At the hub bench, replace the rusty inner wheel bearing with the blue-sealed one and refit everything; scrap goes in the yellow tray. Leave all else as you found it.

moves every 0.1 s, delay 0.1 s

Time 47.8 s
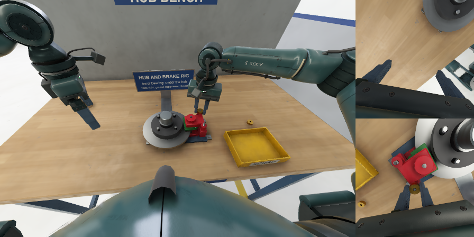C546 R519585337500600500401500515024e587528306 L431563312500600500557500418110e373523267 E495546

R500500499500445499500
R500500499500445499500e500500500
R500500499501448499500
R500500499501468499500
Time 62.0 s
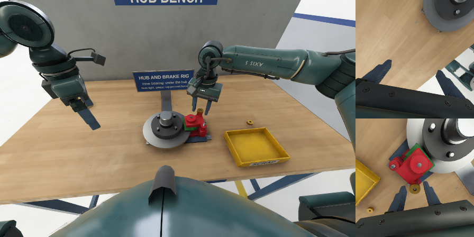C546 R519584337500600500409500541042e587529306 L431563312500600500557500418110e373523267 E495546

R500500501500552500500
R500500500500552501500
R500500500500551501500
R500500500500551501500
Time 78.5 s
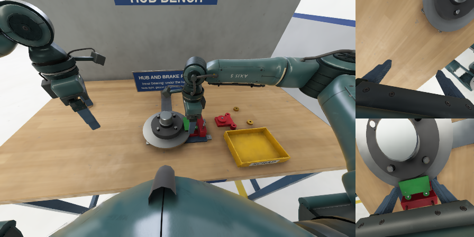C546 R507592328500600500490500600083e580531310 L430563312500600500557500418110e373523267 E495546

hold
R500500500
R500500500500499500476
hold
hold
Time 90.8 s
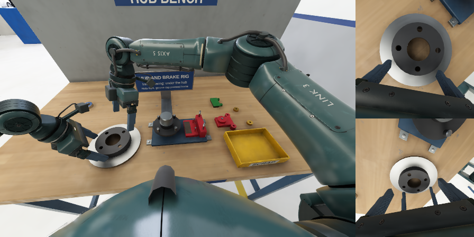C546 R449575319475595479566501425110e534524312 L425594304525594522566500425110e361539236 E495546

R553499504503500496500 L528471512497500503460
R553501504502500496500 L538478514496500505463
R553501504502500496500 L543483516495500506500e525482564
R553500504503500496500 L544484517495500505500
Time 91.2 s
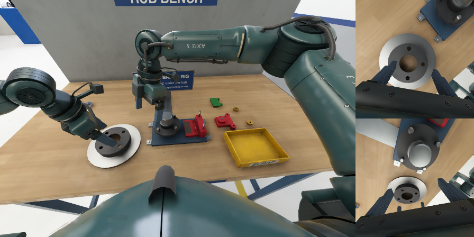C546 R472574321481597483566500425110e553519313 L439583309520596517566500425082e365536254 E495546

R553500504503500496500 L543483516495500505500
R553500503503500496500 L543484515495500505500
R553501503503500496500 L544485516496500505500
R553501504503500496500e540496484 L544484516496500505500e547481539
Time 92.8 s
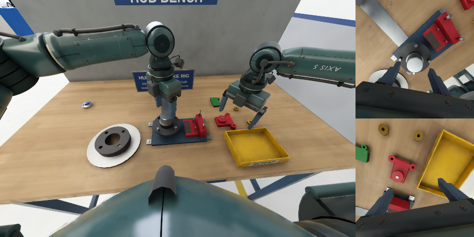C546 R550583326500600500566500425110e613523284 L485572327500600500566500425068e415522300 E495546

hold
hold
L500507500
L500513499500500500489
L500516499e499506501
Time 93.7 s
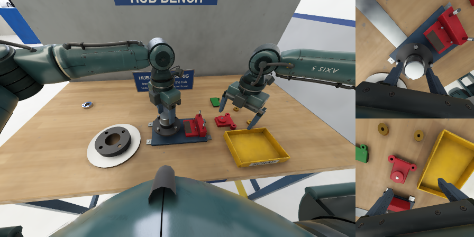C546 R550583326500600500566500425110e612524285 L485580327500600500566500425057e415525300 E495546

hold
hold
L500500500500500500477
hold
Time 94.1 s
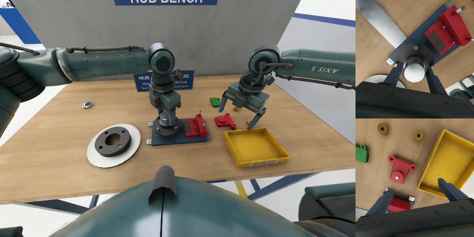C546 R550583326500600500566500425110e612524285 L485582327500600500566500425057e415526301 E495546

hold
hold
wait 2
L500496500
R499499500 L500491500
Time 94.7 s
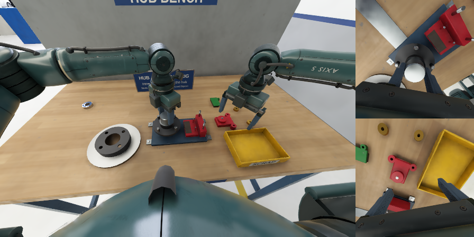C546 R550583326500600500566500425110e613524285 L485582327500600500566500425045e415526300 E495546

R493495499 L500484500
R484490499501501500460 L500477500
R469491500500502500460 L498476501
R456494500500502500460 L494473504
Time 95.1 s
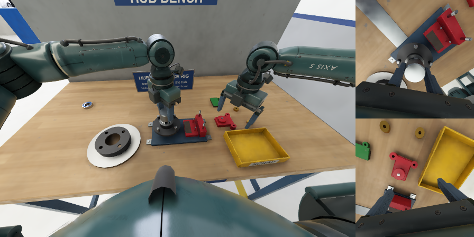C546 R546581326500600500565500424104e611523287 L484577327500600500566500425045e414524300 E495546

R448495499500502500460 L480485510
R446493499500503500464e459486528 L466503515e477503492
R445494500500503500500e455486526 L458516519e473509490
R445494500500503501500e454489523 L457521520e473512489
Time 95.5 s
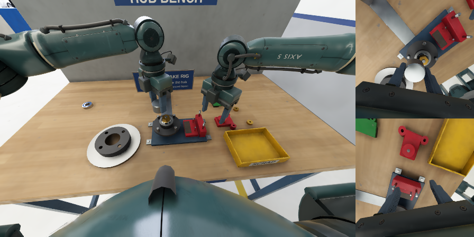C546 R528579326500600500563500422072e595517299 L478570330500600500566500425045e409522298 E495546

R445494499500503501500 L457522521
R445494499500503501500 L458522520
R448495500 L457523520
R453495500500502500500 L457523520
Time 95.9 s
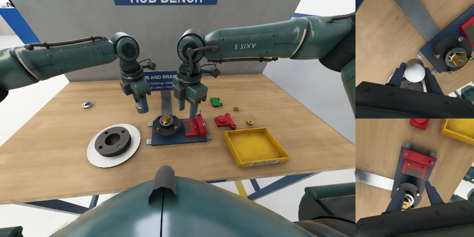C546 R501576325500600500558500419050e574513308 L457580339500600500566500425045e398527293 E495546

R465498500 L458522520
R479502500501501501500 L458522520e489508493
R491502500 L458522520
L461520519
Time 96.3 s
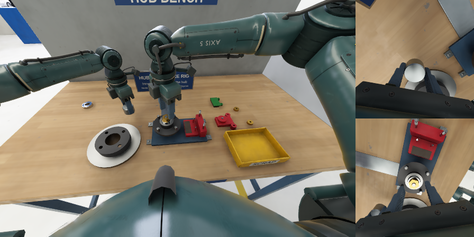C546 R485575325500600500557500418050e559513311 L439590348500600500566500425045e392533290 E495546

L469518515
L479516510
L489512505
L497509501
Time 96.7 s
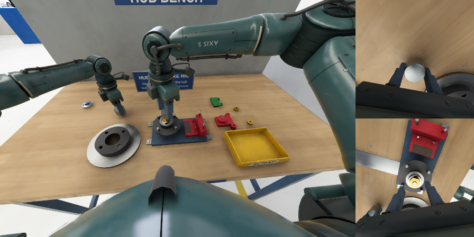C546 R485575325500600500557500418050e558513311 L425598355500600500566500425045e390537289 E495546

L500505500
L501502500500500500516
hold
hold
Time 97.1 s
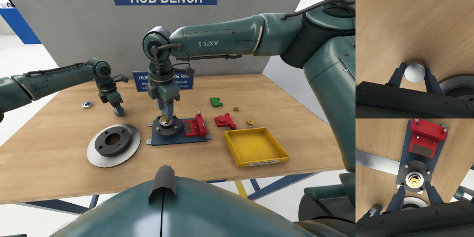C546 R485575325500600500557501418050e558513311 L424601356500600500566500425050e390538289 E495546

R500500500
hold
hold
R501507500
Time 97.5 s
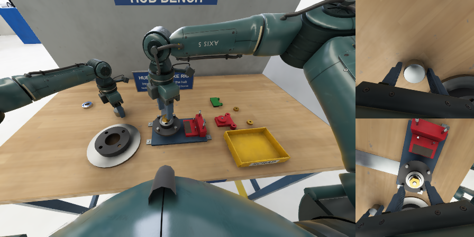C546 R485575325500600500557501418050e558513311 L424601355500600500566500425061e390538289 E495546

R501514501500499500489
R501516501
R500514500500499500500
R500508500
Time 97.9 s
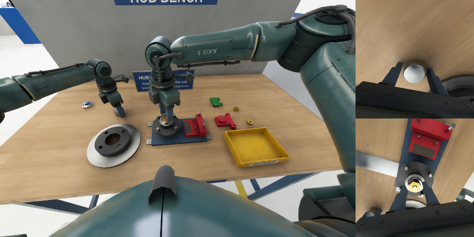C546 R485580326500600500557500418039e558515312 L424601355500600500566500425061e390538289 E495546

hold
hold
R500500500500500500476
hold
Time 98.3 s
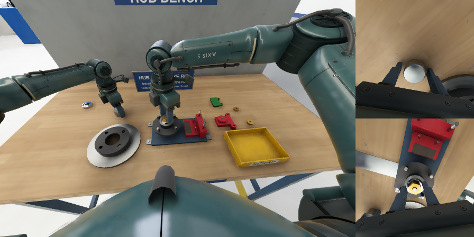C546 R485582326500600500558500418038e558516312 L424601355500600500566500425061e390538289 E495546

hold
hold
R500500500500488499500
R500500500500466499500
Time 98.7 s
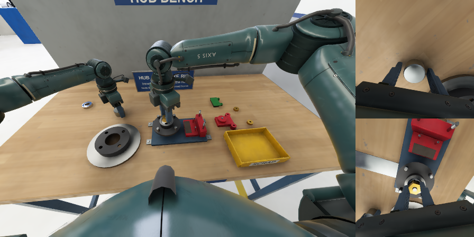C546 R485582326500600500560500420026e558516312 L424601355500600500566500425061e390538289 E495546

R500500500500451499500
R500500500500446499500
R501500499500446499500
R501500499500446499500
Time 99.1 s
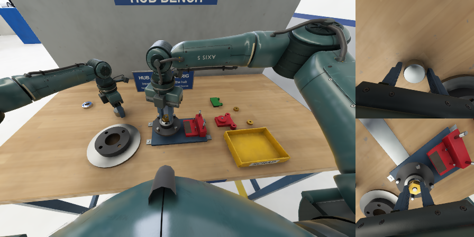C546 R485582326499600500598501480026e559519313 L424601355500600500566500425061e390538289 E495546

R501500499501446499500
R501500499501446499500
R501500499501446499500
R501500499501446499500e500500500
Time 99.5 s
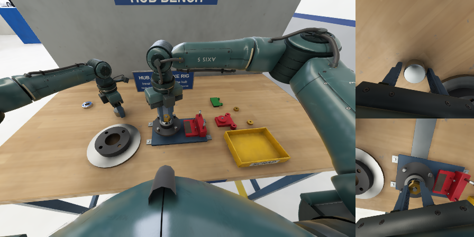C546 R485582326499600499587501549026e559523313 L424601355500600500566500425061e391538289 E495546

R502500499501446499500
R502500500502446499500
R502500500502446499500
R502500500502446499500
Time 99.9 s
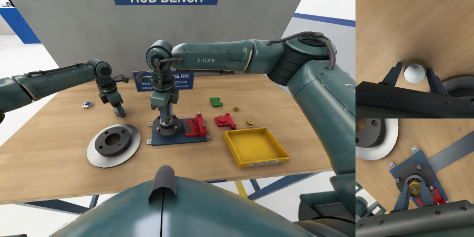C546 R485582326499600499524502597026e559525314 L424601355500600500566500425061e391538289 E495546

R502500500502446499500
R502500500502446499500
R502500501502446500500
R502500501502446500500
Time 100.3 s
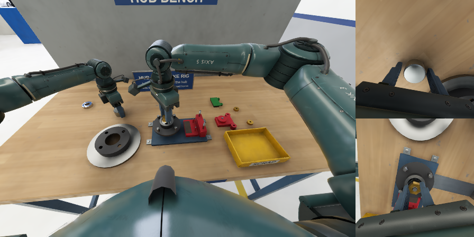C546 R485581325500600498436501577026e559527314 L424601355500600500566500425061e391538289 E495546

R502500501502446500500
R502500501502446500500
R501500501502446501500
R501500501502446501500
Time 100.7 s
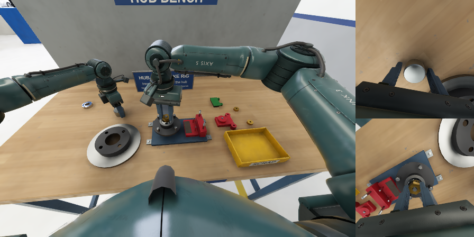C546 R485581325501600499400501506026e559529315 L424601355500600500566500425061e391538289 E495546

R501500501501446501500
R501500501501446501500
R501500501501446501500
R500500501501446501500
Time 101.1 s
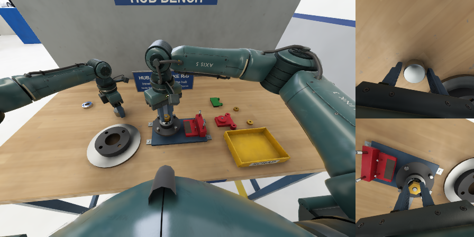C546 R485581325501600499428500431026e559531315 L424601355500600500566500425061e391538289 E495546

R500500501501458501500
R500500500501480501500
hold
hold
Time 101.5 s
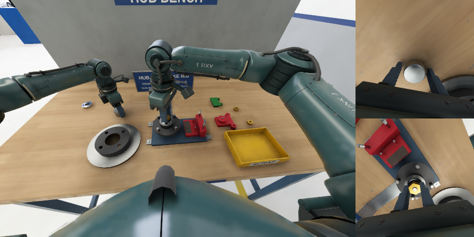C546 R485581326501600500469500405026e559532315 L424601355500600500566500425061e391538289 E495546

R500500500500523501521e502494499
R500500500500545501500
R500500500501552501500
R500500501501553501500
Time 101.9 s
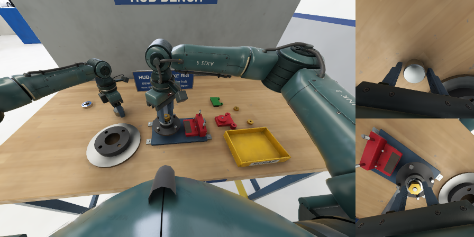C546 R485581326500600499439500421038e559530315 L424600355500600500566500425061e390538289 E495546

R500500501500553501500
R500500500500553501500
R500500500500553500500
R500500500499553500500
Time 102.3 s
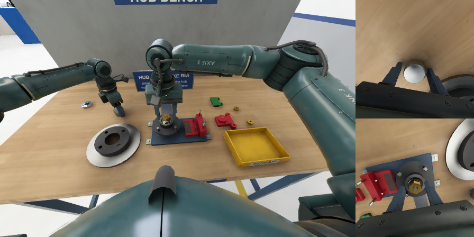C546 R485581326500600500400500499047e559529314 L424600355500600500566500425061e390538289 E495546

R500500500500553501500
R500500500500553501500
R500500500500553501500
R500500500500553500500
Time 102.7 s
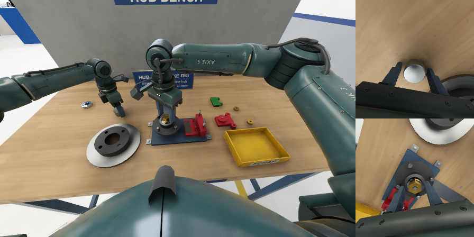C546 R485581326500600500430500571047e559527314 L424600355500600500566500425061e390538289 E495546

R500500500500552500500e499491499
R499500500500552501500
R500500499500553501500
R500500500500553500500
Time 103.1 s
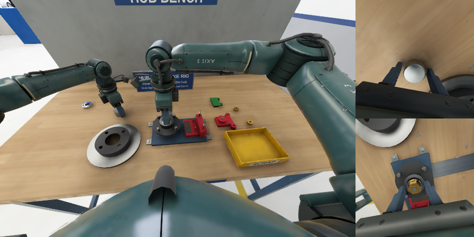C546 R485582326500600500502500600047e559525314 L424601355500600500566500425061e390538289 E495546

R500500500500553500500
R500500500500553501500
R500499500500553501500
R500499500500553501500
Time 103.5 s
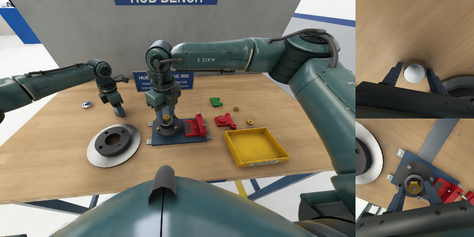C546 R485581326500600500574500567047e559523314 L424601355500600500566500425061e390538289 E495546

R500500500500553500500e499491498
R500500500499553500500
R500500500500553501500
R500500500500553501500
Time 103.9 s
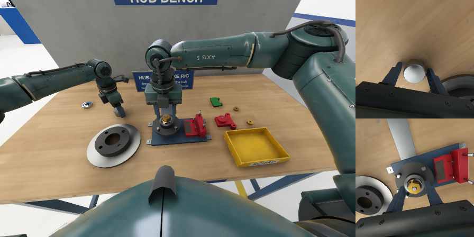C546 R485581326500600500600500493047e559520313 L424601355500600500566500425061e391538289 E495546

R500500500500552501500
R500500500500549500468
R500500500499531500500
R500500500500507500500
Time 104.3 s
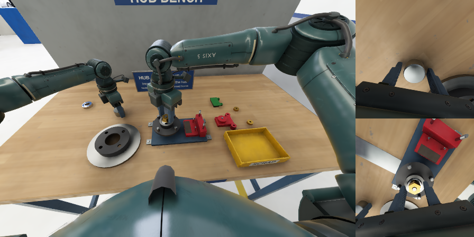C546 R485581326500600500569500428037e559517312 L424601355500600500566500425061e390538289 E495546

R500500500500479500500
R500500500500457499500
R500500500500448499500
R501500500500447499500
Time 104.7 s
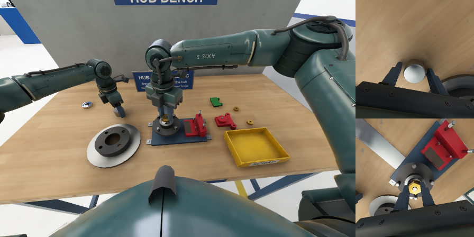C546 R485581326500600500592500460027e559519313 L424601355500600500566500425061e390538289 E495546

R501500500500447499500e501504501
R501500500500447499500
R501500500500447499500
R501500500501447499500
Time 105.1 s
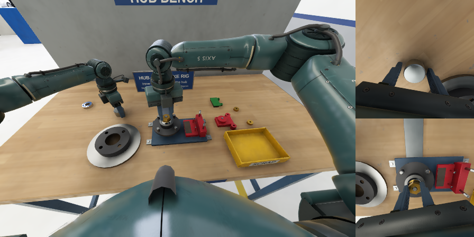C546 R485581326499600500592501539026e559521313 L424601355500600500566500425061e391538289 E495546

R501500500501448499500
R501500500501448499500
R501500500501447499500
R502500500501447499500
